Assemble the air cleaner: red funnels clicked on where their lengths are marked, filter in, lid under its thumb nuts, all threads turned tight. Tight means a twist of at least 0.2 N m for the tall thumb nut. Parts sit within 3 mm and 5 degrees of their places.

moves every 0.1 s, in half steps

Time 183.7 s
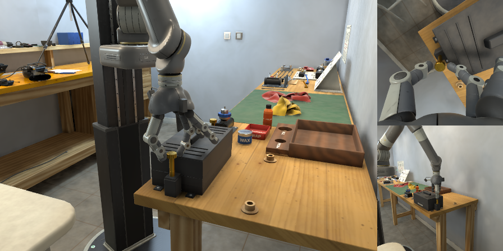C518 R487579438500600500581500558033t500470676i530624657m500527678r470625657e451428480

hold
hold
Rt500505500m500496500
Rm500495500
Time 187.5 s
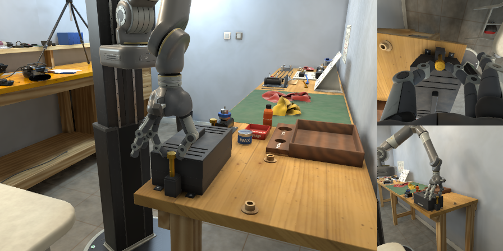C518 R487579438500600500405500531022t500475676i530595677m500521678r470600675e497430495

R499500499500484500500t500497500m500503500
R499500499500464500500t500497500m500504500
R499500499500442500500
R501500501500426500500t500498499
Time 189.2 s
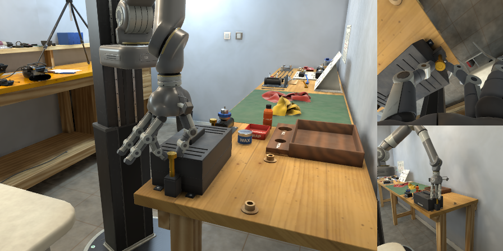C518 R487579438500600500410500456022t500476676i530624657m500521679r470625657e487427492

R500500500501536501500t500522490i500497503m500466483r500496503e511504503
R500502500501564501500t500535481i500493506m500450467r500492506
R500500500500586500500t500535481i500492507m500450467r500493506
R500498497497576500500t500536480i500492506m500449466r500492506
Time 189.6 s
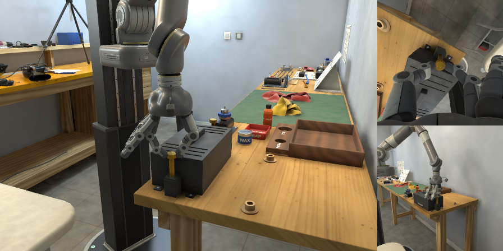C518 R487579438500600500400500506017t500479675i530618663m500519677r470618663e492428493

R500498497499554501500t500537479i500492506m500448464r500492506
R497498497500538500500i500492506m500447464r500492506
R497498497500526500500i500492505r500492505
R497498497500514500500r500492505
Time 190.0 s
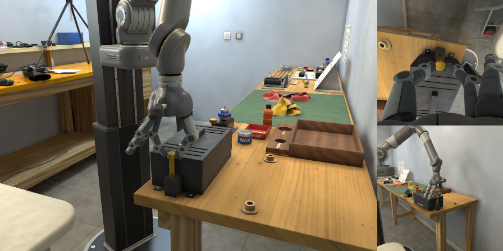C518 R487579438500600500405499531017t500479675i530607670m500519677r470607670e496430495

hold
Ri500495503r500495503
Ri500494503r500496502
Rt500528486i500496502m500457475
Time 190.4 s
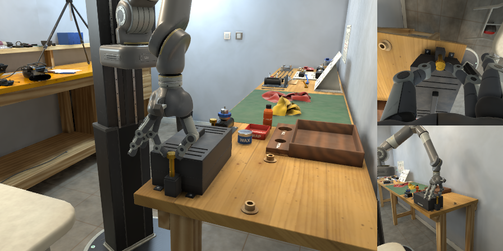C518 R487579438500600501405499531017t500479675i530601674m500519677r470601674e497430495

Rt500510496i500502499m500484494r500501499
R497498497499500499500t500499500i500505497m500500501r500503498
R497498497499494499500t500498500m500502500
R499500499500486500500t500497500m500503500
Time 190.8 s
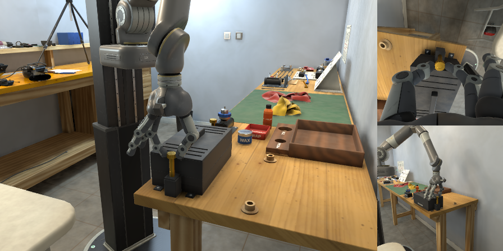C518 R487579438500600500404500528023t500475675i530605671m500521678r470603672e496430495

R500500500500466500500r500501500
R500500500500448500500m500502500
R499498501500452500500
R499500501500462500500
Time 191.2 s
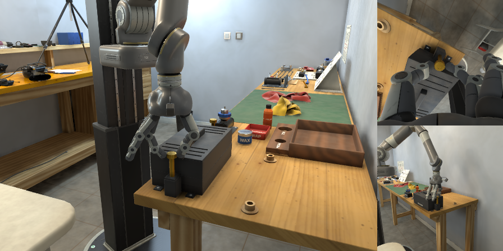C518 R487579438500600500400500495026t500474675i530605671m500523677r470604672e492428494

R500500500500464500500
R500500500500462500500
R500500500500474500500
Rt500499500i500509495m500502500r500509494
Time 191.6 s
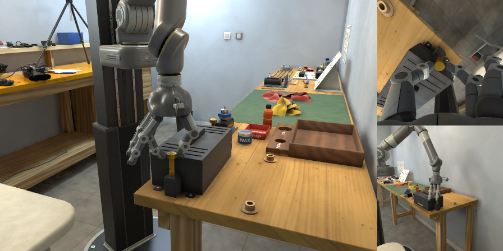C518 R487579438500600500404500473026t500474675i530606671m500524677r470604672e489427492

Ri500510494r500510493
Ri500507495r500509494
Rt500502501i500511490m500497501r500514489
Rt500503501
